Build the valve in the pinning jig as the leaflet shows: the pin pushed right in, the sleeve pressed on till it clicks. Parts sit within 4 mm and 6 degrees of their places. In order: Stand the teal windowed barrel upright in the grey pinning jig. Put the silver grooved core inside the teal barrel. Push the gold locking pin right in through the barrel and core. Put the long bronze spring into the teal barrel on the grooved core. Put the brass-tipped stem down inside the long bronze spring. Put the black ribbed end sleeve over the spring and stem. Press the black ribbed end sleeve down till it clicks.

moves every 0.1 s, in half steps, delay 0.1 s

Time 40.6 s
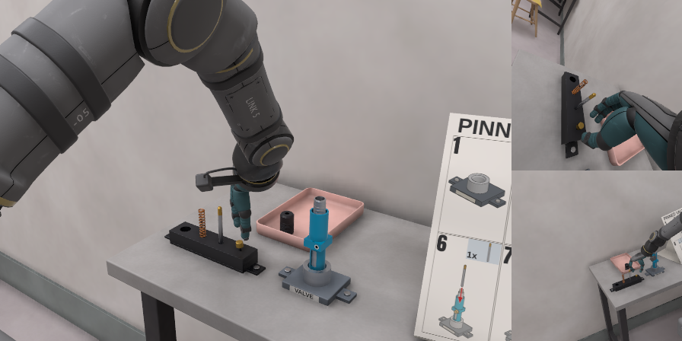C522 R492603438500600500484500599027t513520604i520559605m506559605e480507354

hold
hold
hold
hold
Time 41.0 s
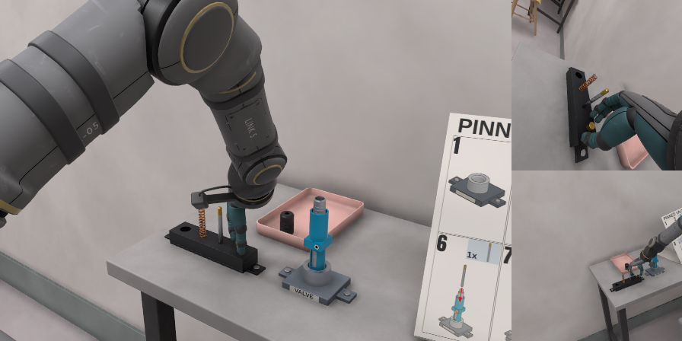C522 R491608438500600500485500599027t513520604i520559605m506559605e482510355

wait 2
Rt500505500i500495500m500495500
hold
Ri500495500m500495500
Rt500504500i500495500m500495500
Rt500504500i500495500m500495500
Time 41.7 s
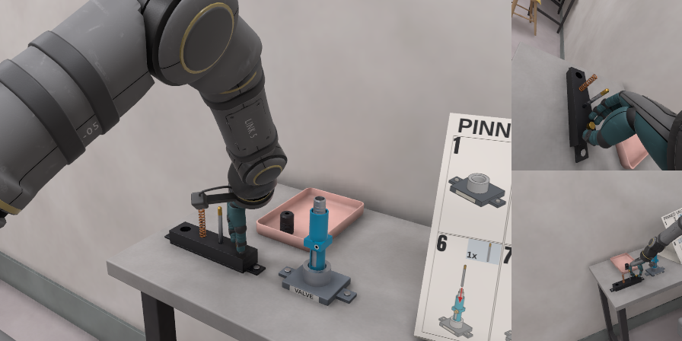C522 R491608438500600500485500599018t513524604i520555605m506554605e482510355

Rt500504500i500495500m500495500
Rt500504500i500495500m500495500
Rt500504500i500495500m500495500
Rt499500500i500494500m500499500
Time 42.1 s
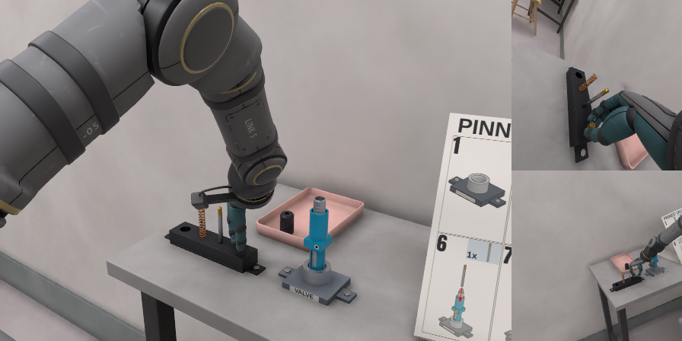C522 R491608438500600500485500599008t513528605i520549606m506549605e482510355

Rt500502499i500498499m499499499
Rt500506498m499498499
hold
Ri499499499m500497499
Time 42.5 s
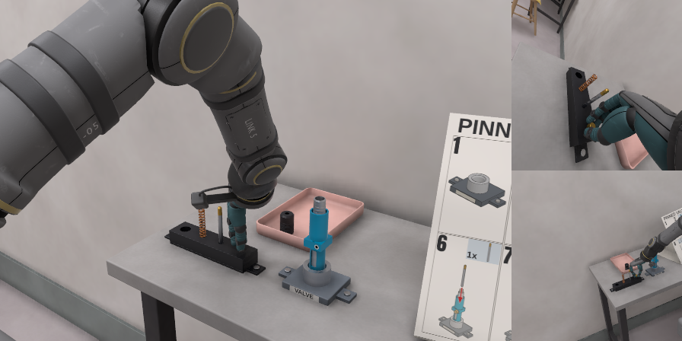C522 R491608438500600500485500599006t513528605i520546605m505548605e482510355

Ri499498500
hold
hold
hold
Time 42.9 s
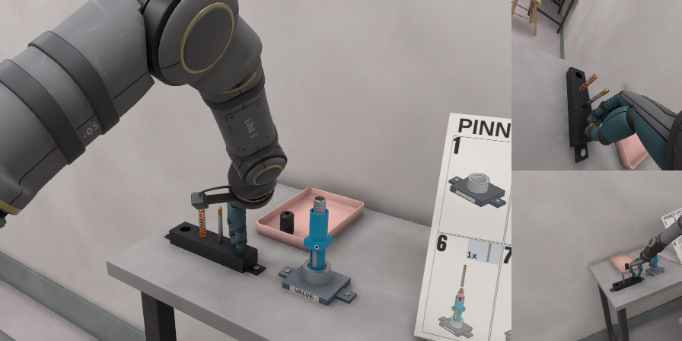C522 R491608438500600500485500599005t513529604i520547606m505548605e482510355

R500480500
R500462500502500499500
R502440499502498496500
R502434493502496493500
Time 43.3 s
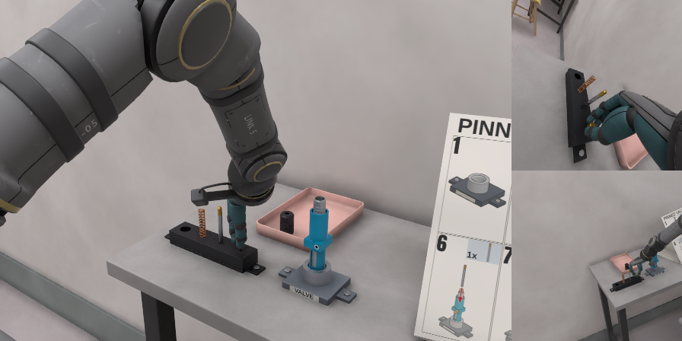C522 R491606438500600500485500599005t513529604i520547606m505548605e481509355

R504448486503488482500
R508468478503482472500
R509488472505476462500
R509498470506474459500
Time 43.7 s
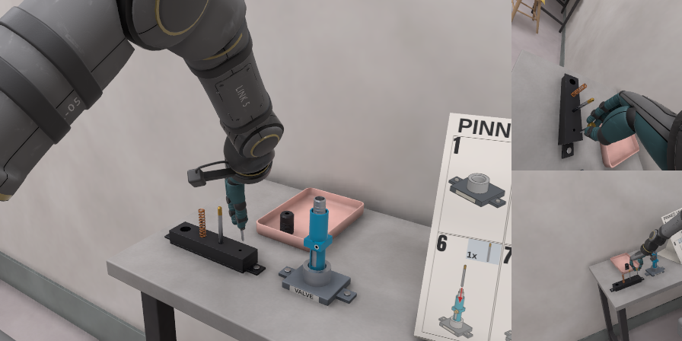C522 R492597436510599503478500598005t513529604i520547606m505548605e477501350

R510502468507472458500
R510502468507472458500
R510502468507472458500
R510502468507474458500
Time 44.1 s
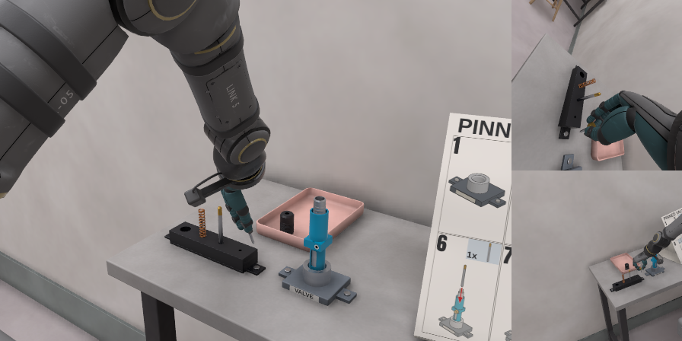C522 R494597432530595509466502594005t513529604i520547606m505548605e478499347

R512504467506474459500
R512504467506474459500
R512504467506472459500
R512504467506472457500
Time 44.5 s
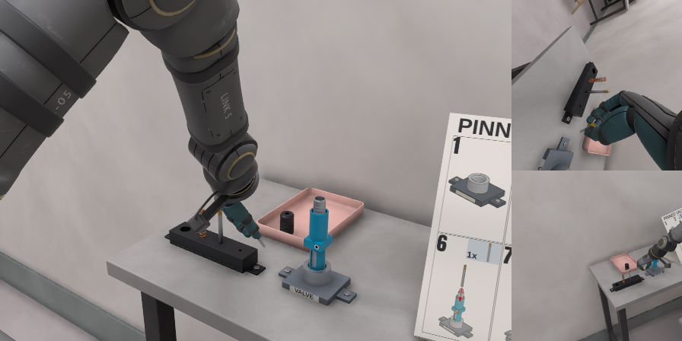C522 R496598427549586518453508588005t513529604i520547606m505548605e479498343

R512504467507472458500
R512506467507474458500e514502479
R512506467507474458500
R512506467507474458500
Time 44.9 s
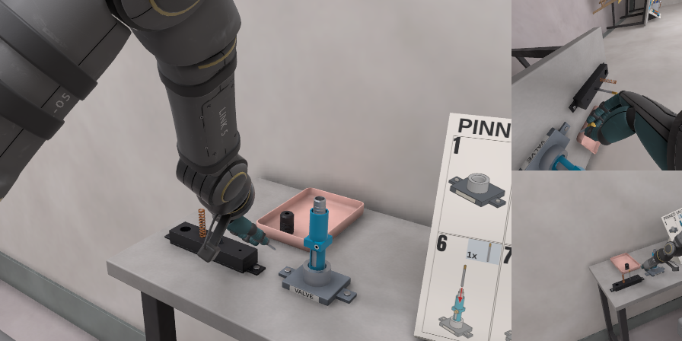C522 R499598422564571530443517581005t513529604i520547606m505548605e481498339

R512506467506472457500
R512506467507472458500
R514506466507472458500
R515506467507474458500
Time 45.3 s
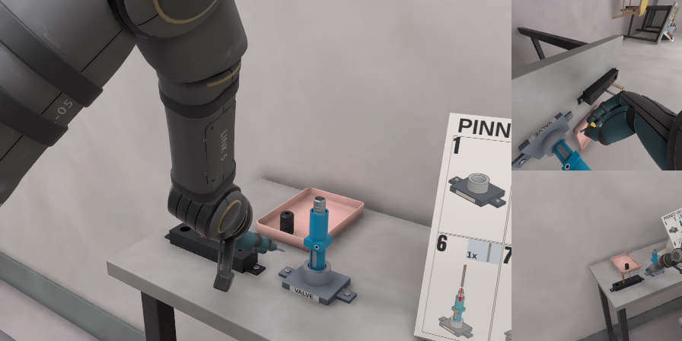C522 R501598417573554543437529572005t513529604i520547606m505548605e483498336

R515506467507474458500i500497499
R515506467507474458500
R516506466507474458500
R516508466506472459500e521520485
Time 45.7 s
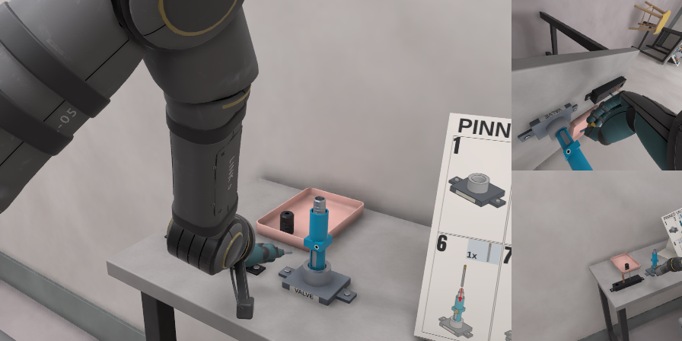C522 R503599413576534555435541564005t513529604i520546606m505548605e485500335

R518506468504472458500e523522484
R518506468506472457500
R519506469507474458500
R522506477507476461500
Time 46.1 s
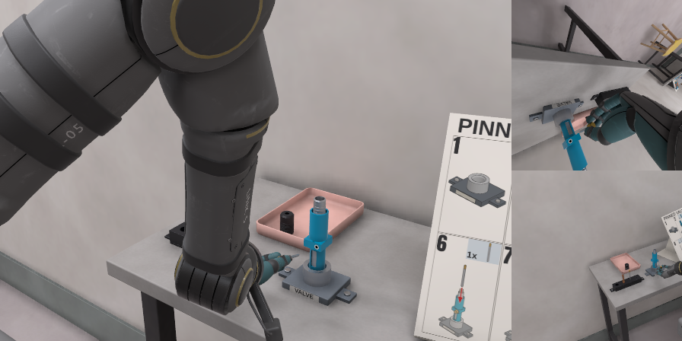C522 R506599408572515568437554555005t513529604i520546606m505548605e489503332

R530504499505482471500
R534502519503488482500
R527502524
hold
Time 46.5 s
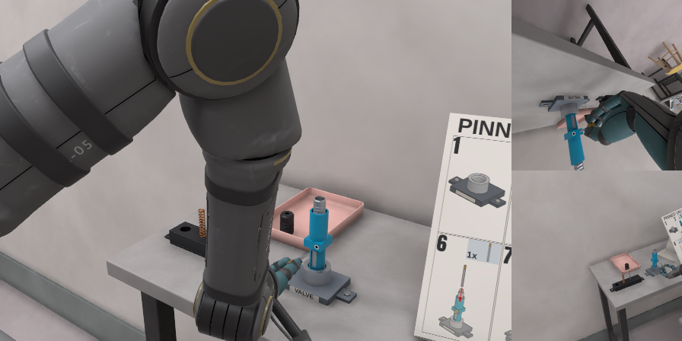C522 R510599406565500576441563550005t513529604i520546606m505548605e491507332

R506500508
hold
hold
hold
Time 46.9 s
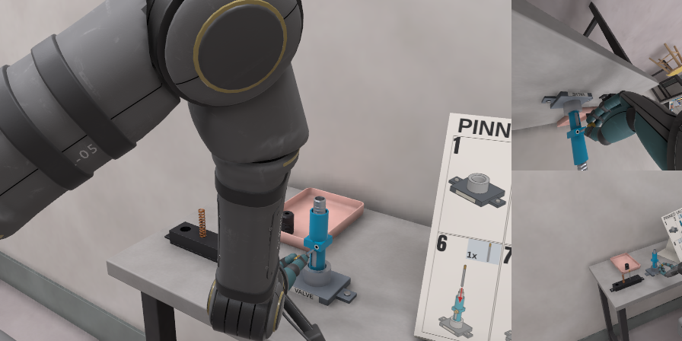C522 R511600409564499577442564550005t513529604i520546606m505548605e492508333

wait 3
R504498502497492503500
R510498502494484505500
R513498507491484505500
R515500509493488503500
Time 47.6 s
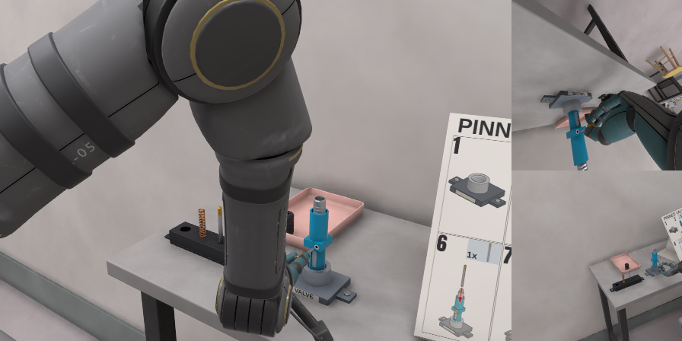C522 R512599409561501580438564546005t513529604i520546606m505548605e492507332

R513500513
R511500514
hold
hold
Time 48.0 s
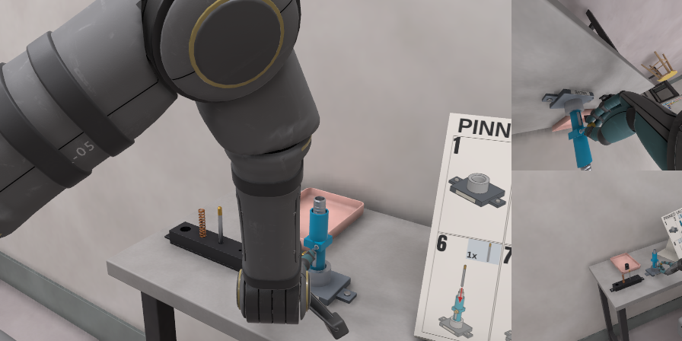C522 R514600411558504582436564542005t513529604i520546606m505548605e492507332

hold
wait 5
R509498508500498500500
R517498517498498501500
R523498525498496501500
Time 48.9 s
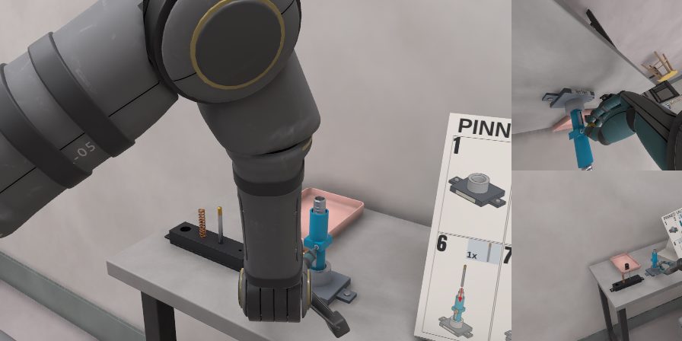C522 R514600412557504582436564542005t513529604i520546606m505548605e492507332

R521498526498496501500
R515498519
R509498511
hold
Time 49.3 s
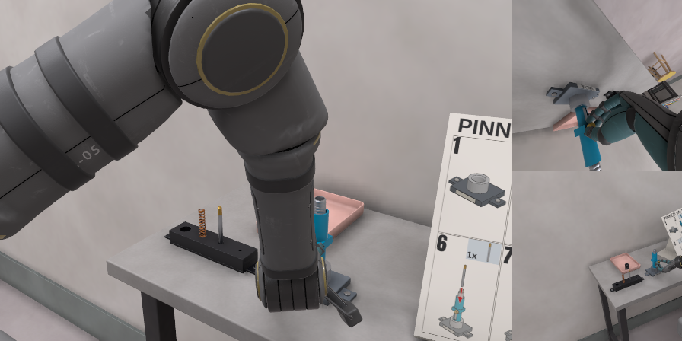C522 R518599415556505583435564540005t513529604i520546606m505548605e492509334

hold
hold
hold
hold
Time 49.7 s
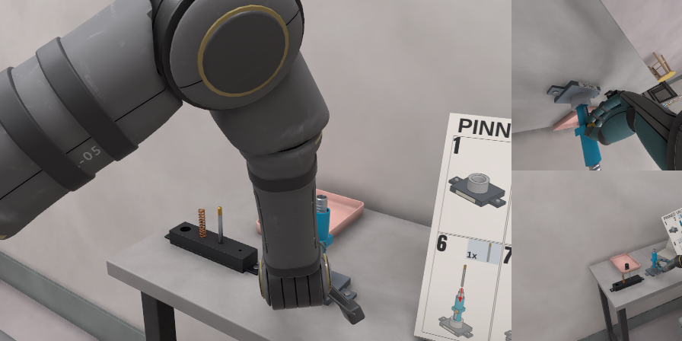C522 R518599416556505583435564540005t513529604i520546606m505547605e492509334

R498502501
hold
hold
R501500502
hold
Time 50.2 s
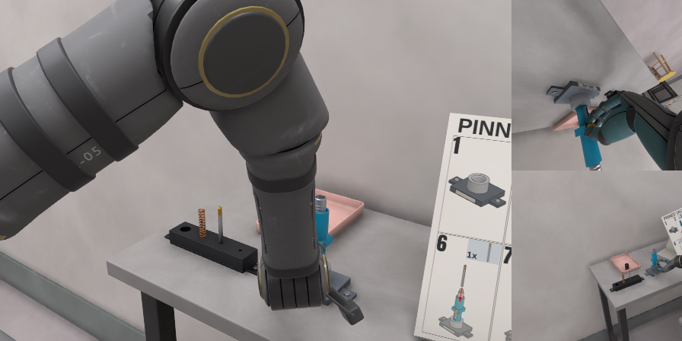C522 R518599416556505583435564540005t513529604i520546606m505547605e492509334

hold
hold
Rt500502500i500499500m500499500
Rt500501500i500501500m500499500
Rt500499500m500501500
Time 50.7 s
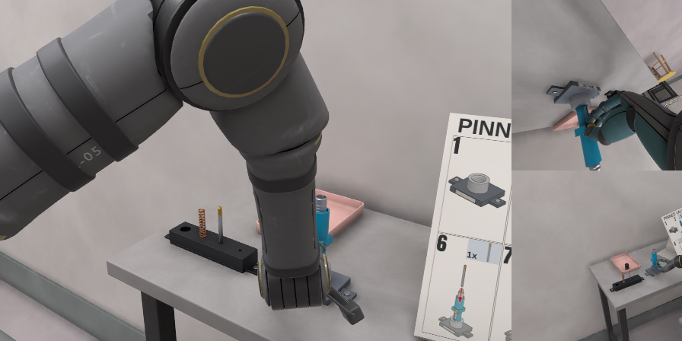C522 R518599416556505583435564540005t513529605i520546606m505547605e492509334

Rt500499500i500502500m500502500
Rt500498500i500503500m500503500
Rt500497500i500503500m500504500
Rt500495500i500507500m500507500
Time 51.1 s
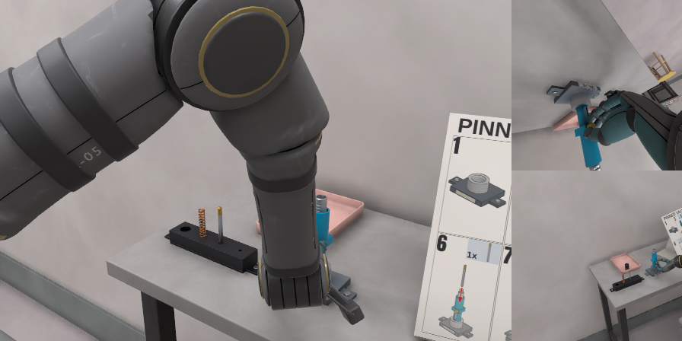C522 R518599416556505583435564540009t513527605i520548606m505549605e492509334

Rt500497500m500508500
Rt500499500
Rm500504500
R496500495
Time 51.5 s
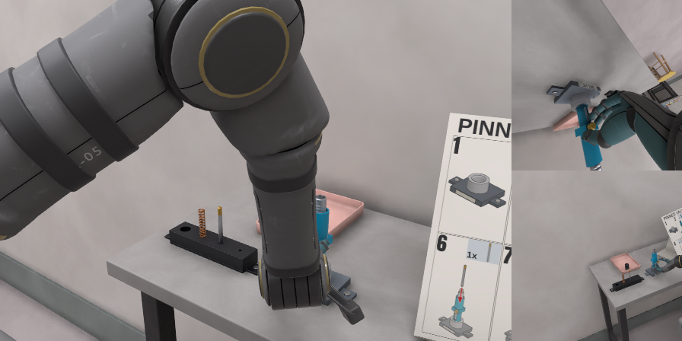C522 R518600416556505583435564540019t513523605i520554606m505556605e492509334

R493500488
R485498479m500499501
R480498469m500497501e496488480
R478496466m500497500
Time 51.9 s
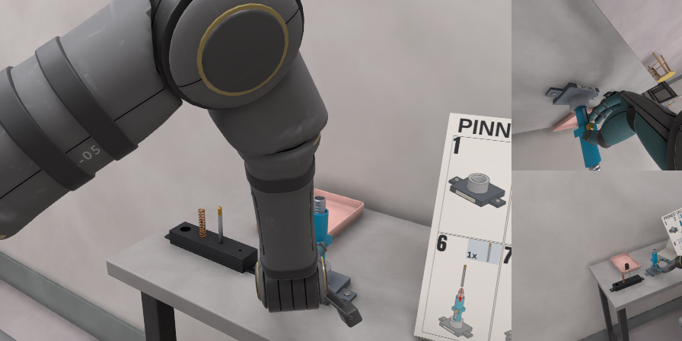C522 R517600415556505583435564540020t513523605i520555606m505558605e492508333

R479496468
R484498477
R491500486
hold
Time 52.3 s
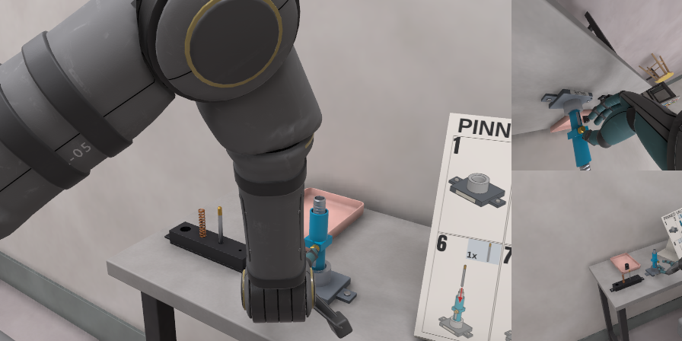C522 R513599410556505583435564540019t513523605i520555606m505555605e491507331

hold
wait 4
Ri500502500m500499500
Rt500492501i499510502m499493495
Rt499480501i497522501m499483480
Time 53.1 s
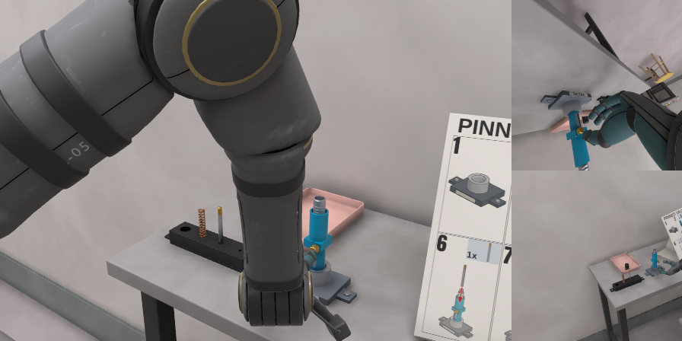C522 R513599409556505583435564540019t513523605i520555606m505555605e491506330

Rt500471499i495528499m500482466
Rt500474497i495523496m501490469
Ri495513497m501499480
Rm500501490
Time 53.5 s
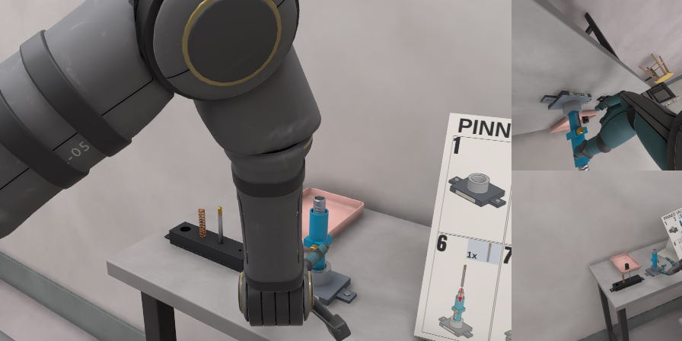C522 R513599409556505583435564540050t512497605i516584606m505535573e491506330

hold
hold
Rm500500499
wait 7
R500498500500500503500t500501501
R495488504496504508500t501511501i500495501
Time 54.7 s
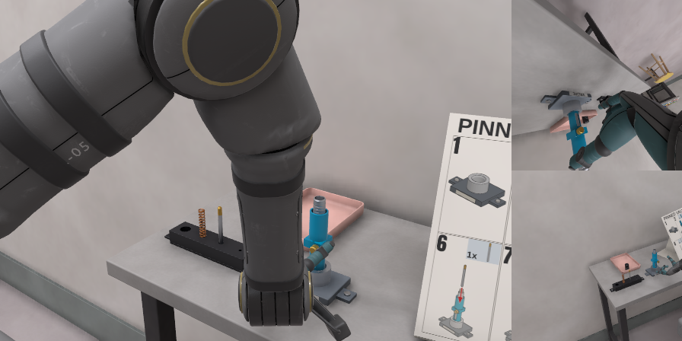C522 R513599409556505583435564540060t512490603i513589604m505537563e491506330

R492478509495510517500t501517501i500489501
R485464517493518526500t500514501i500486501
R481456521491524533500t500512500i500487500
R478450523489526537500t500512500i500487500
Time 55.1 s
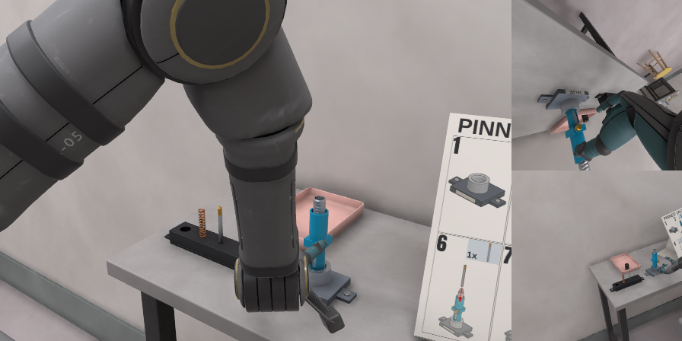C522 R512597410559511580432560542041t513504604i513578605m505537563e489503330

R477450526489528537500t500511500i500488500
R474454529489528540500t500510500i500488500
R473458530489528540500t500508500i500493500
R471466534489528540500t500502500i500495500
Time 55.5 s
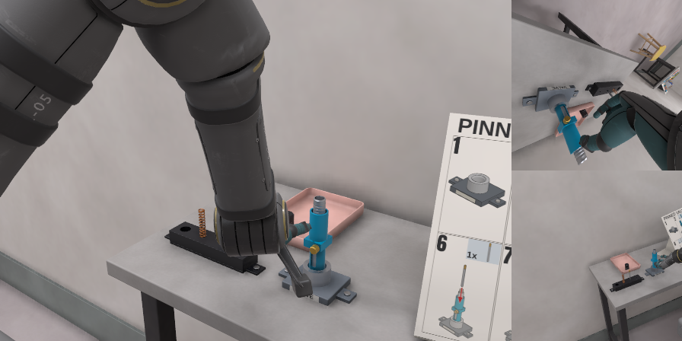C522 R509590414566528570428548549020t513517605i513562605m505537563e481495331

R468474536489528540500t500503500i500496500
R464482542490528539500t500502499m500500499
R464488545489528540500t500504499i500496499m500500498
R462492546489528540500t500501500i500499500m501500500
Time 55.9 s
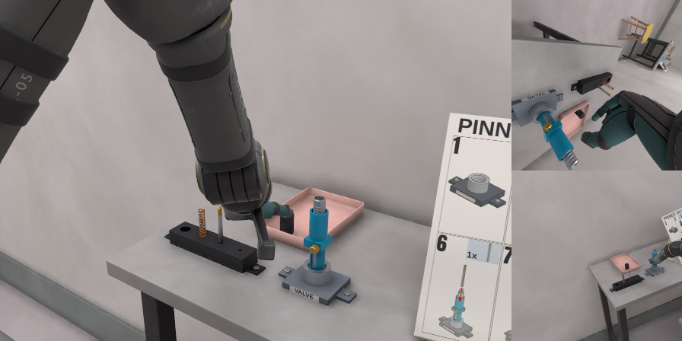C522 R504586419568547557427535558013t513521604i513557605m505536562e476491331

R462494546489528540500t500503500i500497500m500500499
R461496544489528540500t499500500i499501500m500500501
R461496544490526539500
R462496546490526539500
